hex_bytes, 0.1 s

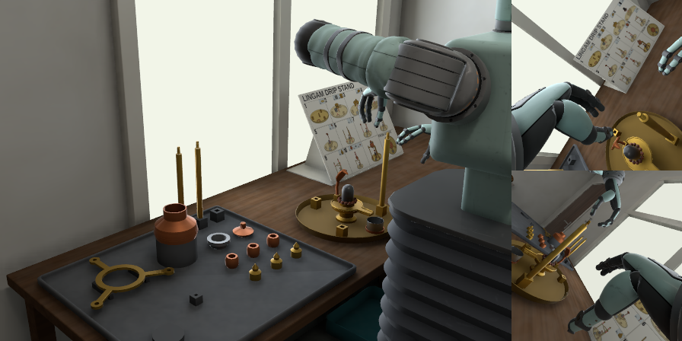R 449 546 1572, -62 78 -12, -76 -63 -15, 81, tips 13 -9 103, 20 89 104, 5 89 105. L 302 421 1454, -2 100 3, 45 3 -89, 27, tips 12 -19 105, 20 -59 106, 5 -60 106. Base. Camera 698, 0 36 93, 100 0 0

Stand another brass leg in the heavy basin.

8008048038008008000008008008008008008008008008006EB7A980E7E17FD820AA5800800800800800800800800800800800800
